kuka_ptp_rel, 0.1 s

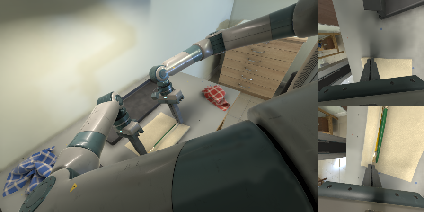R joints 62 17 -89 89 -91 91 -16, 449 -22 803, -45 0 -89, 89 -2 -45, 2. L joints 56 38 -78 93 87 -100 -36, 461 227 806, -50 0 -86, 86 -1 -50, 1. Torso joints 774. Base. Camera 194 431 1378, 48 -56 -67, -79 -61 -5

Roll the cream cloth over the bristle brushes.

R: PTP_REL {A1 -0.10, A2 -0.57, A3 0.32, A4 -2.31, A5 1.57, A6 0.93, A7 -1.71}
R: GRIP(0.0)
L: PTP_REL {A1 0.29, A2 -0.61, A3 -0.26, A4 -1.83, A5 1.15, A6 -0.71, A7 -1.00}
L: GRIP(0.0)
